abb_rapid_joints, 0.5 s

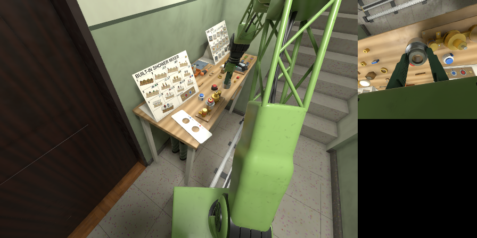R joints 8 31 105 0 43 -64, 805 -103 125, 0 0 -100, -84 55 0, 43. Torso joints 573. Camera 18 197 641, 66 2 -75, 3 -100 0
MoveAbsJ [7.8,31.5,104.8,-0.2,43.5,-64.4], vmax, fine, tool0;
g_MoveTo 42.9;
Set_torso [572.6];

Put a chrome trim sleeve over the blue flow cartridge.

MoveAbsJ [2.7,24.4,113.4,-0.1,42.3,-59.5], vmax, fine, tool0;
g_MoveTo 33.1;
